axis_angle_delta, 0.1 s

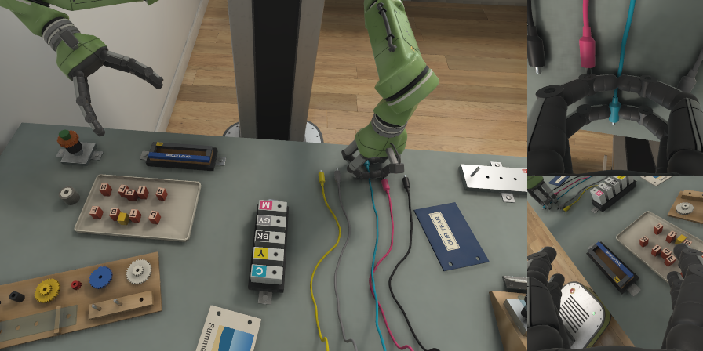R 362 -333 151, 54 62 -57, 65 -74 -18, 126, tips 18 -74 147, 18 74 147, -18 74 147, -18 -74 147. L 451 158 -1, 0 0 -100, 4 -100 0, 0, tips 18 9 132, 18 -5 131, -18 -12 130, -18 11 130. Base. Camera 859 -98 625, -55 3 -84, 7 100 -1

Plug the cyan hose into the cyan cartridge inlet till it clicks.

right position: 0.0 0.0 0.0
left position: 0.3 0.0 0.3; rotation: -0.31 -0.95 0.00 1.0; thumb: 0.0 -2.3 -2.0; index: 0.0 3.2 -3.2; middle: 0.0 3.1 -2.7; ring: 0.0 -3.1 -2.7
base: 0.0 0.0 0.0
